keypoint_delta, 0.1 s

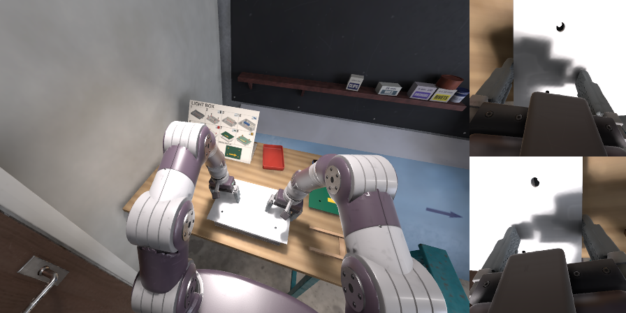R 185 700 386, -17 98 5, 94 18 -31, 94. L -35 701 460, 16 98 -6, 94 -17 -30, 94. Base. Camera 790, 0 70 72, 100 0 0

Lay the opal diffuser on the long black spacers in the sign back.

R496502503500497499490501502 L504502498505497499506502498 B500500500
